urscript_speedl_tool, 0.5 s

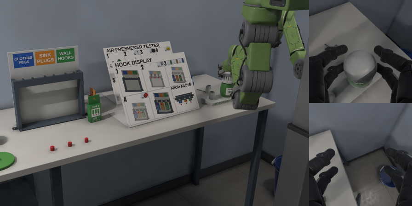R 637 411 1971, -12 67 74, 99 0 17, 88, tips 19 -52 147, 18 52 147, -18 52 147, -18 -52 147. L 413 544 1814, 5 62 79, 100 0 -6, 45, tips 19 31 147, 18 -30 147, -18 -33 147, -18 33 147. Base. Camera 691, 1 37 93, 100 -3 0

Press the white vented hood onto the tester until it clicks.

speedl(in_tool([0.000, 0.000, -0.001, 0.00, 0.00, 0.00]), a=5) # right
rq_move(76) # right
set_thumb([0.000, 0.000, 0.000]) # right
set_index([0.000, 0.000, 0.000]) # right
set_middle([0.000, 0.000, 0.000]) # right
set_ring([0.000, 0.000, 0.000]) # right
speedl(in_tool([-0.015, 0.000, 0.010, 0.00, -0.01, 0.00]), a=5) # left
rq_move(164) # left
set_thumb([0.000, 0.000, 0.000]) # left
set_index([0.000, 0.000, 0.000]) # left
set_middle([0.000, 0.000, 0.000]) # left
set_ring([0.000, 0.000, 0.000]) # left
set_base([0.000, 0.000, 0.000])
